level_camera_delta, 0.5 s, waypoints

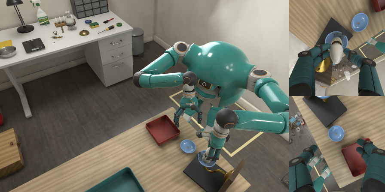R 237 818 615, 6 90 -42, -99 0 -15, 103, tips 0 -60 145, 12 58 146, -12 60 146. L 299 781 430, 1 100 0, 19 0 98, 34, tips 0 26 145, 12 -25 147, -12 -25 147. Base. Camera 968, 1 71 70, 100 -1 0

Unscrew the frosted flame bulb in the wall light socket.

R500500500500500500501t500500500i500500500m500500500 L500500500500494501477t500480494i500517496m500516496 B500500500
